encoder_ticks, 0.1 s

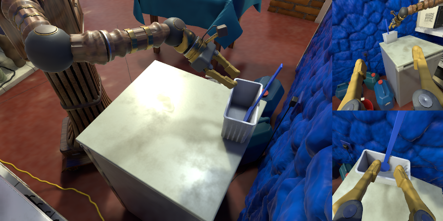R joints 96 73 74 96 -147 -56 82, 589 -552 186, 70 -47 -54, -56 -83 -1, 30. L joints 125 38 22 140 108 -50 -16, 372 47 233, 40 -91 -7, -90 -41 14, 100. Torso joints 409. Camera 320 -968 623, 11 62 -78, 97 -22 -4
3141,2878,2889,3136,371,1415,2976,30,3468,2481,2296,3638,3282,1474,1871,100,409

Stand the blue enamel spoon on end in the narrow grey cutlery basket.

3164,2896,2892,3176,385,1383,2961,30,3469,2481,2296,3638,3283,1474,1871,100,409
